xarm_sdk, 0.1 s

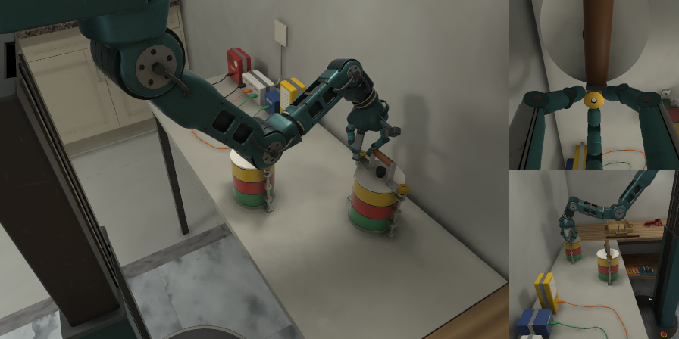R 597 80 180, 0 0 -100, -90 43 0, 26, tips 0 -22 152, 18 11 151, -18 10 151. Base. Camera 8 -565 860, 30 69 -66, 90 -43 -4
arm.set_servo_cartesian([597.0, 79.6, 180.4, 179.8, -0.1, -115.6])
arm.set_gripper_position(150)
arm.move_thumb(0.0, -22.0, 151.5)
arm.move_index(18.3, 10.6, 151.3)
arm.move_middle(-18.0, 10.4, 151.3)
base.move(0.0, 0.0, 0.0)

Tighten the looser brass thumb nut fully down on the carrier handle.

arm.set_servo_cartesian([597.1, 79.6, 179.4, 179.8, -0.1, -92.1])
arm.set_gripper_position(143)
arm.move_thumb(0.0, -21.0, 151.5)
arm.move_index(16.3, 9.6, 151.3)
arm.move_middle(-16.6, 9.2, 152.0)
